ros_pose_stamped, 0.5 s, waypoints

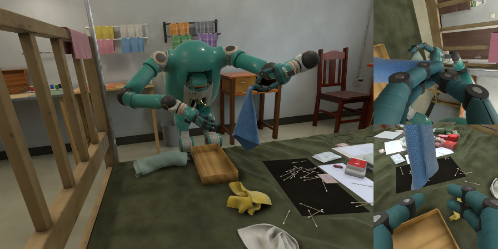R 599 -65 281, 42 79 -45, 89 -46 1, 30, tips 0 -24 145, 12 23 147, -12 23 147. L 659 101 450, -12 -92 -38, -23 -34 91, 0, tips 0 0 143, 12 2 145, -12 -5 148. Base. Camera 1448 -365 597, -93 19 -32, 22 97 -6
right_pose: {position: {x: 0.5994, y: -0.0650, z: 0.2811}, orientation: {x: -0.726, y: -0.444, z: -0.452, w: 0.267}}
right_gripper: {position: 0.0302}
right_thumb: {thumb_x: 0.0000, thumb_y: -0.0241, thumb_z: 0.1451}
right_index: {index_x: 0.0115, index_y: 0.0233, index_z: 0.1466}
right_middle: {middle_x: -0.0115, middle_y: 0.0230, middle_z: 0.1467}
left_pose: {position: {x: 0.6588, y: 0.1006, z: 0.4497}, orientation: {x: 0.819, y: -0.132, z: 0.015, w: 0.558}}
left_gripper: {position: 0.0000}
left_thumb: {thumb_x: 0.0000, thumb_y: 0.0004, thumb_z: 0.1430}
left_index: {index_x: 0.0115, index_y: 0.0025, index_z: 0.1451}
left_middle: {middle_x: -0.0115, middle_y: -0.0051, middle_z: 0.1479}
base: {forward: 0.0000, left: 0.0000, turn_left: 0.000}

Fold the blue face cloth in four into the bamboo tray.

right_pose: {position: {x: 0.5972, y: -0.0509, z: 0.3200}, orientation: {x: -0.721, y: -0.442, z: -0.460, w: 0.269}}
right_gripper: {position: 0.0599}
right_thumb: {thumb_x: 0.0000, thumb_y: -0.0391, thumb_z: 0.1451}
right_index: {index_x: 0.0115, index_y: 0.0383, index_z: 0.1467}
right_middle: {middle_x: -0.0115, middle_y: 0.0380, middle_z: 0.1467}
left_pose: {position: {x: 0.6589, y: 0.1006, z: 0.4497}, orientation: {x: 0.819, y: -0.131, z: 0.015, w: 0.558}}
left_gripper: {position: 0.0001}
left_thumb: {thumb_x: 0.0000, thumb_y: 0.0000, thumb_z: 0.1433}
left_index: {index_x: 0.0115, index_y: 0.0041, index_z: 0.1444}
left_middle: {middle_x: -0.0115, middle_y: 0.0022, middle_z: 0.1446}
